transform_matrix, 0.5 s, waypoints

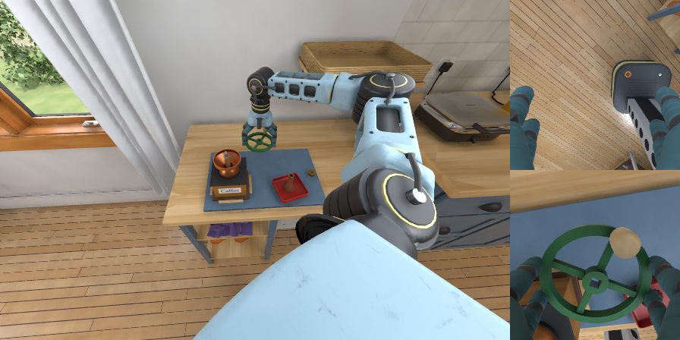R 466 -451 925, 1 0 -100, -77 -64 -1, 98, tips 19 -56 131, 19 57 131, -19 57 131, -19 -56 131. L 328 373 1045, 0 0 -100, 0 -100 0, 112, tips 19 66 131, 19 -66 131, -19 -66 131, -19 66 131. Base. Head -46 50. Camera 106 -56 1377, 45 -46 -76, -72 -70 0
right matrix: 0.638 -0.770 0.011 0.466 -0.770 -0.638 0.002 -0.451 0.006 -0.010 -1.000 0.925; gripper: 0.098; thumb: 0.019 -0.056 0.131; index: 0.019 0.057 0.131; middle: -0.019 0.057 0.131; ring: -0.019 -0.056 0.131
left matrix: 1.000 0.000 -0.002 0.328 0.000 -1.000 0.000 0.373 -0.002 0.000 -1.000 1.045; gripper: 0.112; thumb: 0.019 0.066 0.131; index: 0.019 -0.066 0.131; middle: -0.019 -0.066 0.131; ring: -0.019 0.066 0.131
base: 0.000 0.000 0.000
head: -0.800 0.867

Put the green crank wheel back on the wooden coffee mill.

right matrix: 0.909 -0.417 0.004 0.462 -0.417 -0.909 0.004 -0.332 0.002 -0.005 -1.000 1.029; gripper: 0.083; thumb: 0.019 -0.044 0.133; index: 0.019 0.036 0.134; middle: -0.019 0.037 0.134; ring: -0.019 -0.035 0.133
left matrix: 1.000 0.000 -0.001 0.328 0.000 -1.000 -0.001 0.373 -0.001 0.001 -1.000 1.045
